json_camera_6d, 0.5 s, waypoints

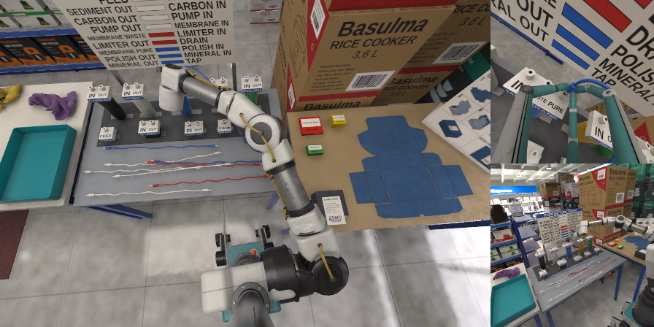R -278 -390 917, -11 -59 80, 99 -16 2, 5, tips 0 -14 198, 2 6 199, -5 5 199. Base. Camera 1736, 0 -36 -93
{"arm": {"position": [-0.278, -0.390, 0.917], "rotation": [-0.114, -0.792, -0.600, 0.988, -0.155, 0.017], "gripper": 0.005, "thumb": [0.000, -0.014, 0.198], "index": [0.002, 0.006, 0.199], "middle": [-0.005, 0.005, 0.199]}, "base": [0.000, 0.000, 0.000]}

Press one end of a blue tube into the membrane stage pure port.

{"arm": {"position": [-0.278, -0.388, 0.928], "rotation": [-0.115, -0.794, -0.597, 0.987, -0.158, 0.020], "gripper": 0.038, "thumb": [0.000, 0.013, 0.187], "index": [-0.027, -0.016, 0.180], "middle": [0.028, -0.016, 0.180]}, "base": [0.000, 0.000, 0.000]}
